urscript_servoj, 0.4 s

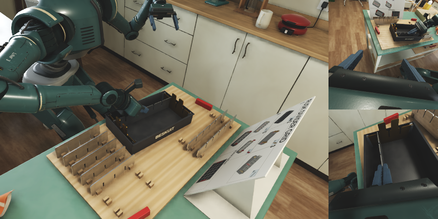R joints 101 80 -123 131 -105 22 2, 406 -189 63, 47 61 -64, 79 -61 0, 3. L joints 18 45 25 130 -84 97 -15, 377 256 228, 46 -69 -56, -83 -55 0, 110. Torso joints 293. Base. Camera 556 -855 633, -9 77 -63, 97 21 12
servoj([1.7667, 1.3947, -2.1486, 2.2943, -1.8370, 0.3863, 0.0327]) # right
rq_move(249) # right
servoj([0.3103, 0.7822, 0.4280, 2.2732, -1.4612, 1.6910, -0.2544]) # left
rq_move(0) # left
set_torso([0.293])
set_base([0.000, 0.000, 0.0000])

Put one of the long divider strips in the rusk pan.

servoj([1.7555, 1.3905, -2.1507, 2.2898, -1.8531, 0.3761, 0.0405]) # right
rq_move(255) # right
